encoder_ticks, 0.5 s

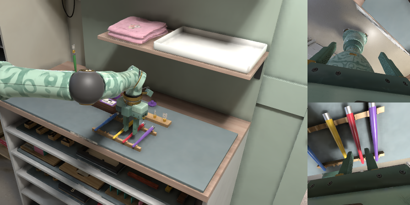R joints 67 101 -81 90 123 -89 -141, 285 -627 918, -8 4 -100, -42 -91 0, 30. L joints 132 13 -87 100 164 -116 128, 349 -2 1213, 0 0 -100, 0 -100 0, 110. Torso joints 325. Base. Camera -634 -789 1609, 85 7 -52, 11 -99 5
2815,3197,1128,3076,3447,1038,446,30,3553,2197,1062,3186,3914,729,3504,110,325,0,0,2048

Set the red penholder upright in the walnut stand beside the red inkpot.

2811,3074,1148,2903,3446,1014,398,30,3553,2198,1062,3186,3914,729,3504,110,325,0,0,2048
